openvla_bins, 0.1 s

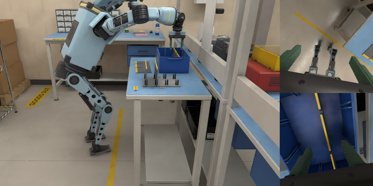R 259 -322 1626, 0 92 39, 100 0 0, 65. L -54 -661 1963, 0 92 40, 39 37 -84, 110. Base. Camera 1348, 1 -92 -40

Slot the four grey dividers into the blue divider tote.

114 121 128 128 128 128 150 128 128 128 128 128 128 255 128 128 128
